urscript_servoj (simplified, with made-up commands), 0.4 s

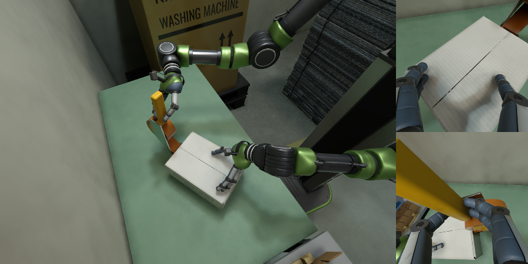R joints 21 30 66 83 -105 42, 701 -227 1074, 58 64 -50, 52 -76 -39, 19, tips 0 -20 146, 12 12 144, -12 19 146. L joints -24 1 94 39 -56 72, 572 -34 922, 67 -13 -73, -24 -97 -5, 126, tips 0 72 146, 12 -71 147, -12 -71 146. Torso joints 729. Base. Camera 700 182 1553, -16 -53 -84, -93 36 -5
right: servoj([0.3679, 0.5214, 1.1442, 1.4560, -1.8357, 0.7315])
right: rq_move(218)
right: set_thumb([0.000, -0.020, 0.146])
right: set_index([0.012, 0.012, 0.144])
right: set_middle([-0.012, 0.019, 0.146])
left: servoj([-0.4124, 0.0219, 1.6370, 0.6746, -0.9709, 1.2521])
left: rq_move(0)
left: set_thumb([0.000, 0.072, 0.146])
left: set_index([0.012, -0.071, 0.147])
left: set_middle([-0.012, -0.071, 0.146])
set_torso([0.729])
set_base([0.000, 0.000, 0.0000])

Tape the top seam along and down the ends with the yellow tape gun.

right: servoj([0.3212, 0.4341, 1.3849, 1.3933, -1.8276, 0.7972])
right: rq_move(249)
right: set_thumb([0.000, 0.007, 0.133])
right: set_index([0.012, -0.004, 0.138])
right: set_middle([-0.012, -0.006, 0.137])
left: servoj([-0.4123, 0.0243, 1.6131, 0.6721, -0.9708, 1.2446])
left: rq_move(30)
left: set_thumb([0.000, 0.066, 0.148])
left: set_index([0.012, -0.071, 0.146])
left: set_middle([-0.012, -0.058, 0.150])
set_base([0.000, 0.000, -0.0003])
